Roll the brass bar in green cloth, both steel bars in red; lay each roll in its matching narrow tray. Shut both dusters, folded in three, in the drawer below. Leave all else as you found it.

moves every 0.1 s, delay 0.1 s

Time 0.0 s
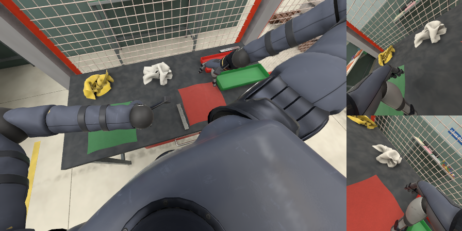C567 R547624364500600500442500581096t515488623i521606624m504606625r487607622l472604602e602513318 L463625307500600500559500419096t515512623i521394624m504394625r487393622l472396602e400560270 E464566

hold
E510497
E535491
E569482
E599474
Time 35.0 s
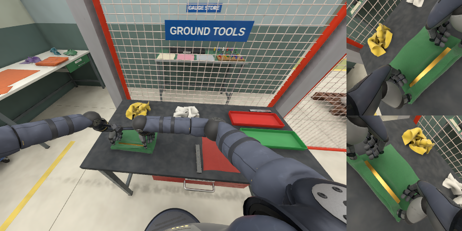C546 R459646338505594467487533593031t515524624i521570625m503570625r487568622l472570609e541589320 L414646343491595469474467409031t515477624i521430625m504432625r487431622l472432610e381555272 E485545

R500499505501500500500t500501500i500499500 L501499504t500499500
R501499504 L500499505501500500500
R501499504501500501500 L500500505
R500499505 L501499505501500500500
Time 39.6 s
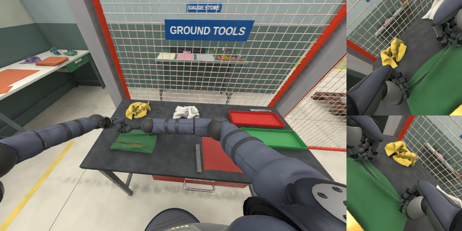C546 R463651361500600500486500599000t515538625i521552626m504553625r488553622l472554609e545589321 L416651367500600501472501404004t516464624i521446625m504445625r488447622l472445609e386566277 E485545

Rt500505500i500495499m500495500r500495500l500495500 L500501500t499496500i500505500m500504500r500505500l500505500
Rt500507500i500494499m500495500r500495500 Lt499496500i500506498m500505500r500505500l501505500
R500502500t500510497m500497499 Lt500495500m500505500
Rt502524490i498486494m501494496 Lt500494500m500505500
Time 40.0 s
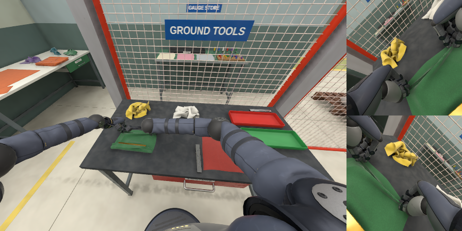C546 R463651361500600500486500599000t515539626i522552626m504549626r488547622l472549609e545589321 L416651367500600501472501404000t515462625i522449626m504449626r488453622l473451609e386566277 E485545

Rt504536482i497479491m501490494 Lt501491497i499506498m500502499
R500499499t505539479i497477489m501489494 L499499499t502477491i498513495m500506497
R500496498501500500500 L499496497t504465482i497520491m501510494
R500490496 L499490496501500500500t505463481i496521490m501511494
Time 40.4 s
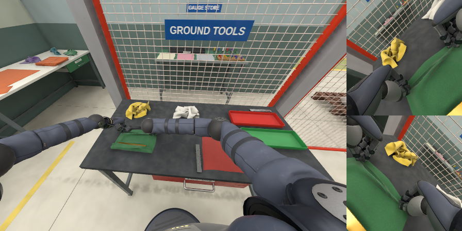C546 R463651360500600500486500599000t516540625i522551626m503547625r488547622l472549609e546589321 L415651366500600500472500404000t515461625i523450626m504450626r488453622l473451609e386565276 E485545

R500485493502500500500t504538480 L499485494502500500500e491487493
R500482491 L499482492502500499500i497521489e490484492
R499481490502500500500 L499480490502500499500e489484491
R499480488502500501500 L499479488e487486487
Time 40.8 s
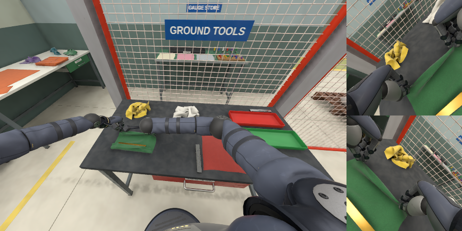C546 R463645358500600503486497599000t516540625i522551626m503547625r488547622l472549609e546588322 L415645363501600503472503404000t516460625i522450626m507450626r488453622l473451609e382561274 E485545

R499479485502500501500 L499479485502500499500t504464481
R499480483502500500500e500492504 L499480482502500499500
R498482480502500500500 L498482480502500499500
R498485477502500500500 L498485478502500499500
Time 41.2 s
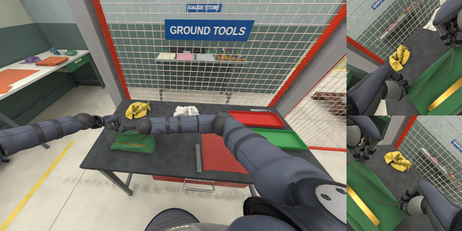C546 R462635349499600507486493599000t516540625i522551626m503547625r488547622l472549609e548585323 L414634355502600507472507404000t515459625i522449626m507450626r488453622l473451609e374554264 E485545

R497488475502500500500 L498489476502500499500
R498492474502500500500 L498492474502500500500
R498495474502500500500 L498495473502500500500
R498499473502500500500e492503498 L498499473502500499500
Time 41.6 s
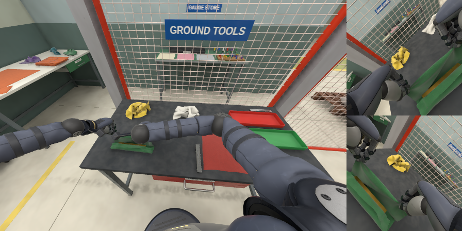C546 R461631340498600510486490599000t516540625i522551626m503547625r488547622l472549609e546585323 L414631345502599510473510404000t515459625i522449626m507450626r488453622l473451609e369554255 E485545

R498504473503500500500 L498504473502500499500
R498508475503500500500 L498508474502500499500
R498511476502500500500 L498511477503500499500
R499514479502500500500 L499514480503500499500
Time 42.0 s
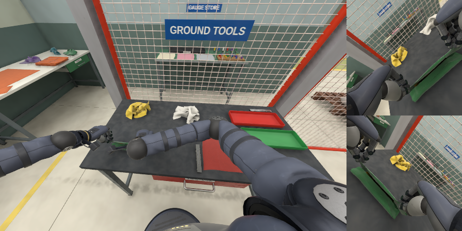C546 R460634327498599514486486598000t516540625i522551626m503547625r488547622l472549609e542589320 L413633333504599514473515405000t515459625i522449626m507450626r488453622l473451609e364558241 E485545

R499518482502500500500 L499518481502500499500
R499519485502500500500 L499519485
R499518489e496507495 L499518489501500499500
R500517493 L500517493
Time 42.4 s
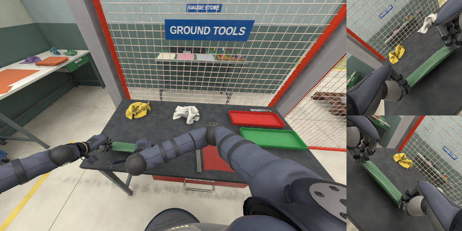C546 R459642321498599517486483598000t516540625i522552626m503547625r488547622l472549609e540594317 L412641326505598517473518405000t515459625i522449626m507450626r488453622l473451609e363563235 E485545

R500516495 L500516496
R500514497 L500515498
R500512499 L500513499
R500510500 L500510499
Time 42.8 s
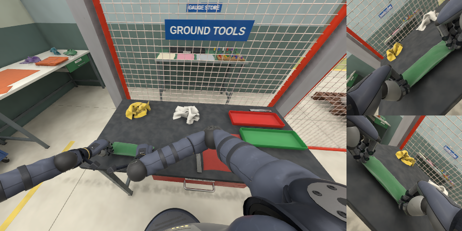C546 R459647319498599517486483598000t516540625i522552626m503547625r488547622l472549609e539597316 L412647325505598517473518405000t515459625i522449626m507450626r488453622l473451609e364566235 E485545

R500507501 L500506500
L500503501
hold
Li497523489
